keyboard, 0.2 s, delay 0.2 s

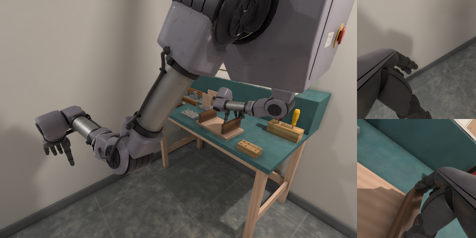R 317 558 1023, 1 100 1, 83 -2 56, 96, tips 15 -13 123, 26 104 125, 5 106 124, -16 107 122, -39 99 105. L -475 460 580, 0 100 0, 70 0 -72, 96, tips 15 12 123, 26 -105 124, 5 -106 125, -16 -106 122, -40 -102 103. Base. Camera 669, -2 47 88, 100 4 0

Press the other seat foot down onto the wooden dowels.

R> f2
